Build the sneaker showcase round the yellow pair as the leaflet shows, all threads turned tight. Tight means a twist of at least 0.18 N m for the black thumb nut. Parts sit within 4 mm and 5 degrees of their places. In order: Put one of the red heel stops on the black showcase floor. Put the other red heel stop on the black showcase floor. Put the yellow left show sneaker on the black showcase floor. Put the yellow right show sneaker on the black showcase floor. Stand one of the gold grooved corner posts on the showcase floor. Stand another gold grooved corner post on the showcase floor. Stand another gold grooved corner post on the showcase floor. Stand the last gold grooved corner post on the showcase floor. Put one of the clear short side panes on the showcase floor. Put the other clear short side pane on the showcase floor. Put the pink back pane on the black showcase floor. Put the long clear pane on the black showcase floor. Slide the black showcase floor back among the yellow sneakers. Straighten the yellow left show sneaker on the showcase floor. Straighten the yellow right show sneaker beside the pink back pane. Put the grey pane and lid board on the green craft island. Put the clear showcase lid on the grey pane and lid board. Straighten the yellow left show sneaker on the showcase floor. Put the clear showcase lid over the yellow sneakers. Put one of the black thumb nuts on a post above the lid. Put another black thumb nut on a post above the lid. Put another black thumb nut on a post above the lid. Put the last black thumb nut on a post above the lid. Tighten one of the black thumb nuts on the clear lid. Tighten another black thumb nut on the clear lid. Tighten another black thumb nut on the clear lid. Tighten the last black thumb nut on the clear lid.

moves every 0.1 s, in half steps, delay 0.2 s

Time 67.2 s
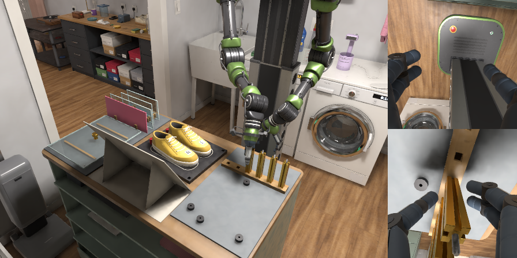C533 R559694494501600504526496597038t500472645i512527646m488527646e547623593 L597728561500600500419500559084t500551645i512451647m488450646e658623604

hold
Rt500509500m500493500
Rm500490498
Rt500509500m500490498
Rm500490497
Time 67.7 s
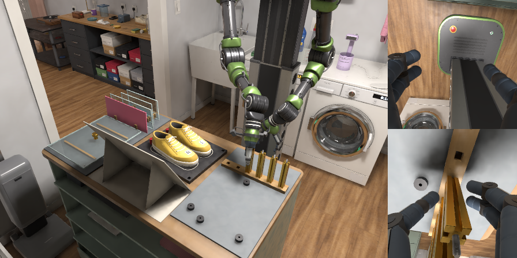C533 R559695494501600504526496597032t500476645i512527646m488524646e547623593 L597728561500600500419500559084t500551645i512451647m488450646e658623604

Rm500491498
Rm500491498
Rt500503500m500492498
Rt500505500m500491498
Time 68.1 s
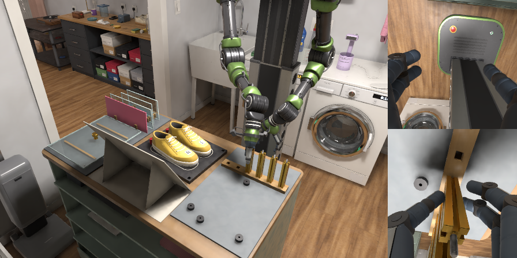C533 R559695494501600503526496597023t500481646i512527646m488515644e547623593 L597728561500600500419500559084t500551645i512451647m488450646e658623604

R499500504t500507499
Rt500508498
Rt500509496
hold
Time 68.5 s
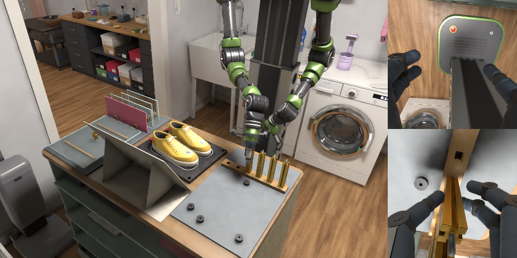C533 R559694494501600503526497597022t500481647i512527646m488514645e547623593 L597728561500600500419500559084t500551645i512451647m488450646e658623604

hold
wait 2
R500496502
R500492502
R502480500
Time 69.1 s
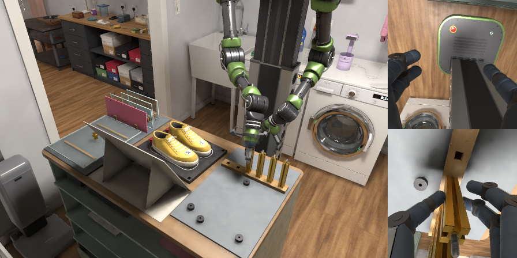C533 R559695494501600504526496597021t500483645i512527646m488514645e547623593 L597728561500600500419500559084t500551645i512451647m488450646e658623604

R502466498
R496454509
R484452527
R463462562500502500500
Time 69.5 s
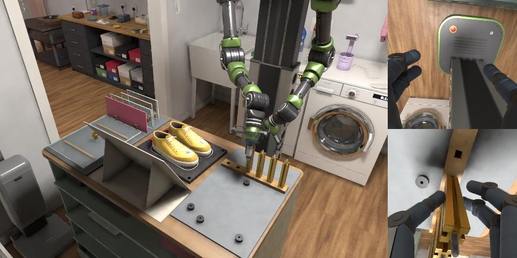C533 R559691494501600504526496597021t500483645i512527646m488515646e547623593 L597728561500600500419500559084t500551645i512451647m488450646e658623604

R445476591502504500500
R430488615502506498500
R424492626502508498500
R424494628
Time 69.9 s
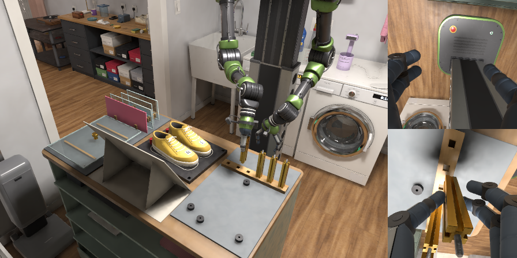C533 R553685505501600504527496596021t500483645i512527646m488515646e544627603 L597728561500600500419500559084t500551645i512451647m488450646e658623604

R429494622504506501500
R440500604504506501500
R454508578
R475522544
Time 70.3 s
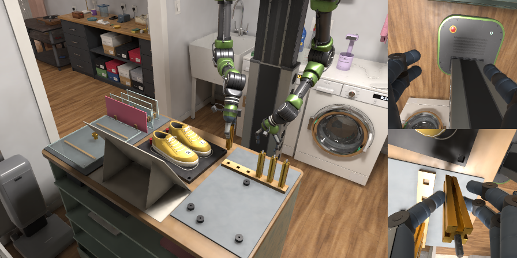C533 R539684527502600505531495595021t500483645i512527646m488515646e540633624 L597728561500600500419500559084t500551645i512451647m488450646e657623604

R491532515
R500528500
hold
hold
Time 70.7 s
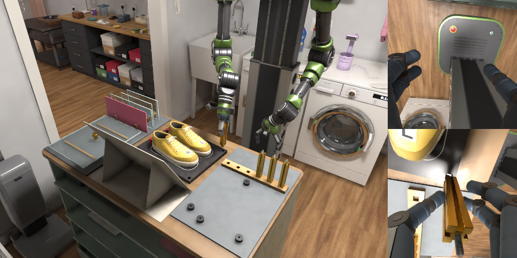C533 R535688534502600506532494595021t500483645i512527646m488515646e539633634 L597728561500600500419500559084t500551645i512451647m488450646e658623604

hold
hold
R502500502501502496500
R502504502501504494500
R500510502
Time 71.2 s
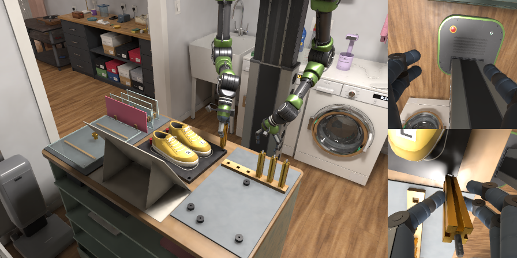C533 R535689534502600506532494595021t500483645i512527646m488515646e539633634 L597728561500600500419500559084t500551645i512451647m488450646e658623604

R500516502
R500518502
R500518502
R500516502
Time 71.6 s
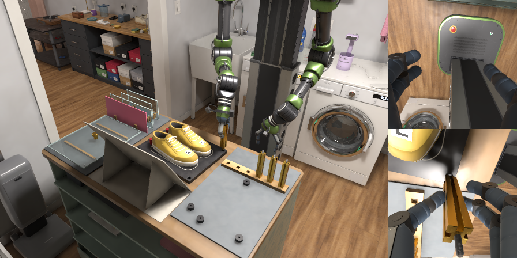C533 R535691534504600506534493594021t500483645i512527646m488515646e539633633 L597728561500600500419500559084t500551645i512451647m488450646e658623604

R500516502
R500514502
R502512500
hold
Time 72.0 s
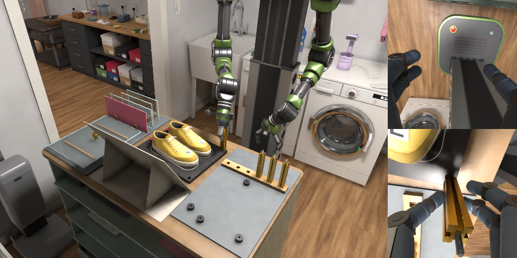C533 R535694534504600506534493594021t500483645i512527646m488515646e539633633 L597728561500600500419500559084t500551645i512451647m488450646e658623604

hold
hold
R500500502t500499500m500493497
R500498502t500499500m500497499
Ri500501500m500501500
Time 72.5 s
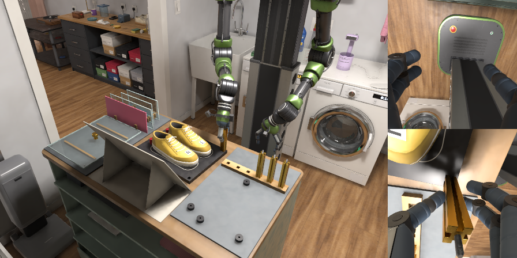C533 R535696534504600506534493594021t500483645i512527646m488515646e539633633 L597728561500600500419500559084t500551645i512451647m488450646e658623604

R500498502t500499500i500503500m500503501
Rt500498500i500504500m500504500
R500496502t500497500i500505500m500504500
R500484502t500492500i500505500m500510500
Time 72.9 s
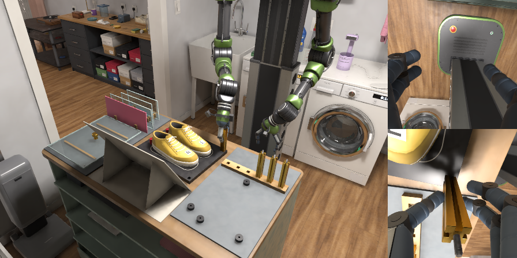C533 R535696534504600506534493594024t500481645i512528646m488516646e539633633 L597728561500600500419500559084t500551645i512451647m488450646e658623604

R500466502i500501500
R500438500i500498500
R500414502t500497500i500495500
R496398507
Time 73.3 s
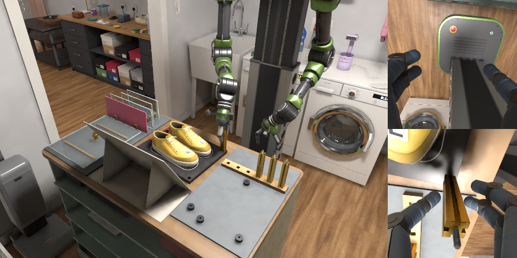C533 R535693534504600506534493594037t500474646i512533646m488524646e539633633 L597728561500600500419500559084t500551645i512451647m488450646e658623604

R496398507
R518420481
R547450446500498502500
R573476409500496502500
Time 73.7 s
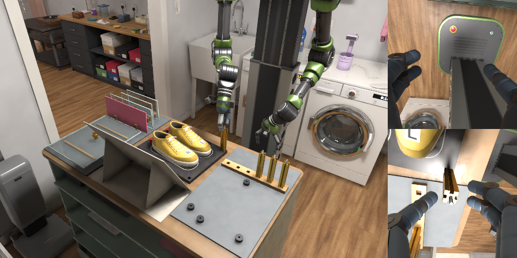C533 R535677535504600506534493594039t500471646i512528646m488527646e539633633 L597728561500600500419500559084t500551645i512451647m488450646e658623604

R586488387500494502500
R592494376498494502500
R593494372498494502500
R593494374496494501500
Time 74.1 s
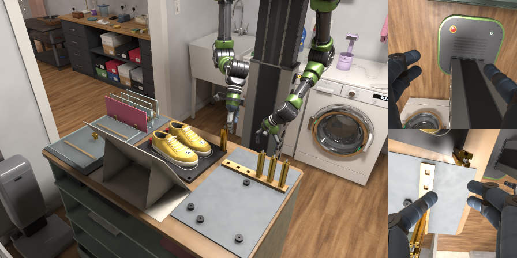C533 R543671524503600506532493594039t500471646i512528646m488527646e541632618 L597728562500600500419500559084t500551645i512451647m488450646e658623604

R587494379496494501500
R578496395496494501500
R562500416496494501500
R538516451
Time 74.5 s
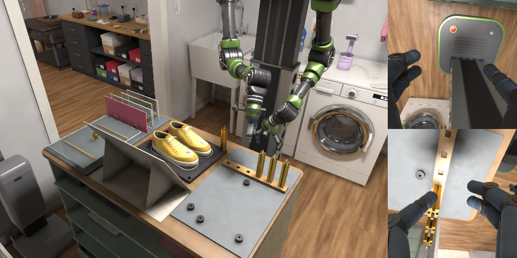C533 R561670498502600505528495596039t500471646i512528646m488527646e548624596 L597728561500600500419500559084t500551645i512451647m488450646e658623604

R514530482
R500528502
R497514505
hold
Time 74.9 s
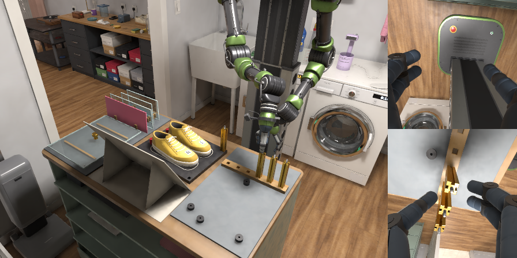C533 R569672487501600504526496597039t500471646i512528646m488527646e552618585 L597728561500600500419500559084t500551645i512451647m488450646e658623604

hold
hold
R498508502
R496520501
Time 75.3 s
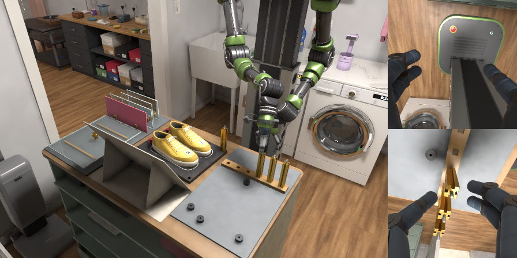C533 R569675487501600503526496597039t500471646i512528646m488527646e552618586 L597728561500600500419500559084t500551645i512451647m488450646e658623604

R496542501
R497558504
R499570504
R499570504
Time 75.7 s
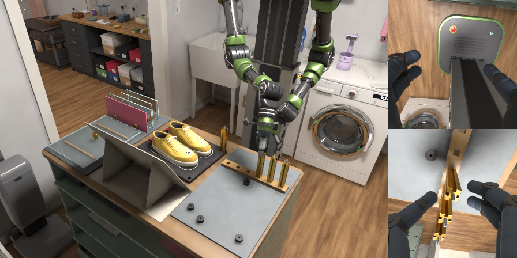C533 R569678487501600504526496597039t500471646i512528646m488527646e552618586 L597728561500600500419500559084t500551645i512451647m488450646e658623604

R500556502
R499538504
R499520504
R499508504
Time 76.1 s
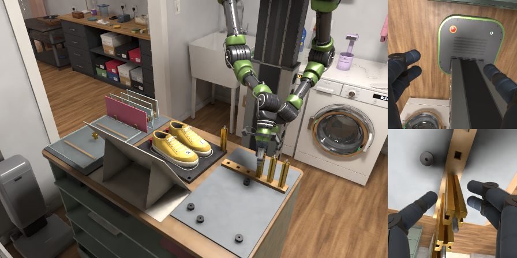C533 R569690487501600504526496597039t500471646i512528646m488527646e552617584 L597728561500600500419500559084t500551645i512451647m488450646e658623604

hold
hold
Rt500509500m500493500
Rt500510500m500490498
Rt500510500m500490498
